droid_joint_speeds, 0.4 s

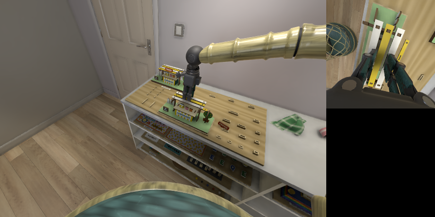R joints 121 28 59 102 115 71 -5, 728 -47 177, 0 0 -100, 92 -39 0, 32. Torso joints 577. Base. Head 9 44. Camera 132 12 630, 71 11 -69, 15 -99 0

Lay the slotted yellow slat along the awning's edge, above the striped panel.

[-0.07, 0.01, 0.00, -0.33, 0.03, 0.11, -0.30, 0.70, 0.000, 0.000, 0.000, 0.000, 0.00, 0.00]
